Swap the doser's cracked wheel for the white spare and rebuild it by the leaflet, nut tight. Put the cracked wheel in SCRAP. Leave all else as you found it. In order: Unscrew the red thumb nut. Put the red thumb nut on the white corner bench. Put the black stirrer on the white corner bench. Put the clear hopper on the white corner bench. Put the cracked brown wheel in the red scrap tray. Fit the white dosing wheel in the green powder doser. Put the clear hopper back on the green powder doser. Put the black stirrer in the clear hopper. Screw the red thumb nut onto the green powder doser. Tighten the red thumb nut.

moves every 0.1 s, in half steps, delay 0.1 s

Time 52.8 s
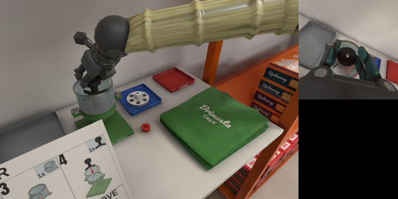C539 R452580378451571550571500571052e598522327

R500452500
R500440500
R500430500
R501428498
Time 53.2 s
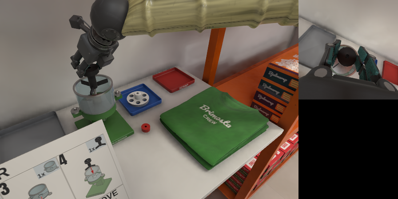C539 R452568378451571550571500571052e598520325

R501436498
R498454499
R498472499
R498488499
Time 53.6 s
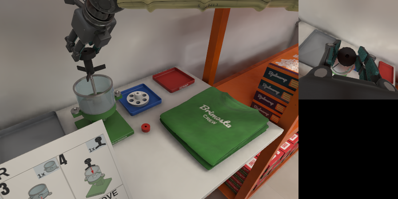C539 R452558378451571550571500571052e598519323

R500494500
hold
hold
R504490493
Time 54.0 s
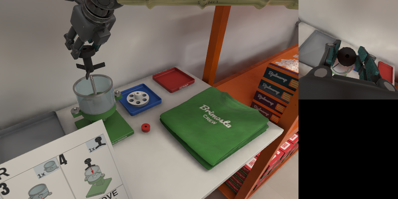C539 R452556378451571550571500571052e598518323

R516482484
R537486462
R556500441
R568516428
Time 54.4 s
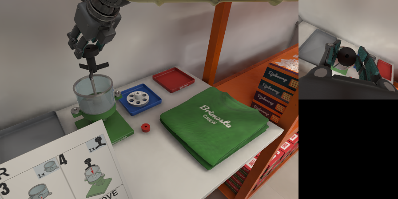C539 R459555371450571551571500570052e606516320

R570530424498498499500
R567550429
R561568438
R548582450
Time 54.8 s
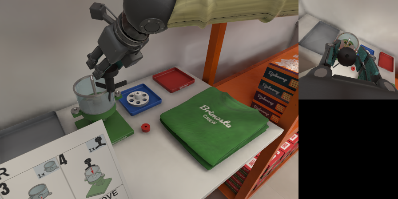C539 R472563357450570550570500571052e619514316

R537596460
R525606474
R517608482
R508610491
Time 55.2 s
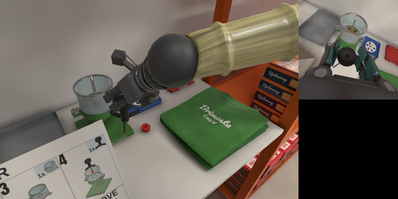C539 R480587349450571550570500571052e626516317

R503610495
R501610498
R499606497
R500590500
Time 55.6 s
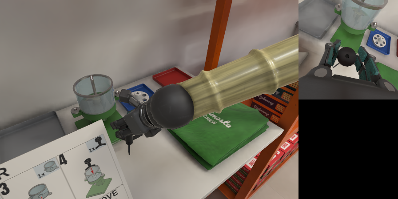C539 R480608349450571550570500571052e622520322

R500568500
R501544498
R501526498
hold
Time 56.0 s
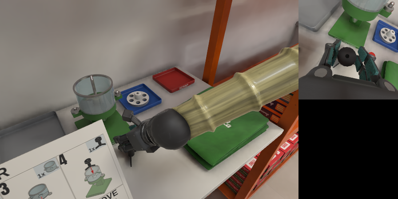C539 R480621349450571549570500571052e617526328

R500502500
hold
hold
R500504500500500500520
hold
